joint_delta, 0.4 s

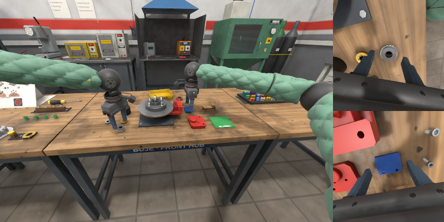R joints 97 46 -91 101 95 -93 -35, 798 -216 43, 0 0 -100, 100 0 0, 78. L joints 125 45 -121 122 -72 73 130, 643 168 52, 0 0 -100, -89 47 0, 60. Torso joints 478. Base. Head -6 31. Camera 152 -9 409, 85 -9 -53, -10 -99 0

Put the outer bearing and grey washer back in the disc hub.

R500500500499500500499500 L492501496499496497498500 B500500500
